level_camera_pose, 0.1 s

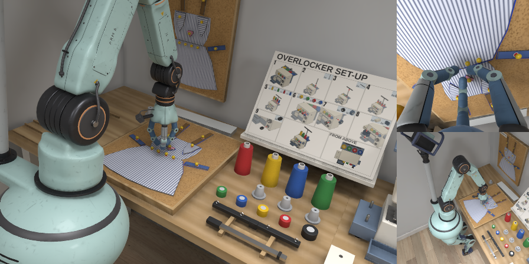R -62 621 1010, 0 100 0, -14 0 99, 17, tips 0 -17 147, 15 8 147, -14 8 147. Base. Camera 668, 5 49 87, 100 -9 0
R484655502500600500486500599017t500500500i500500500m500500500 B500500500

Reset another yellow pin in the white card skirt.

R487656501500600500461500592018
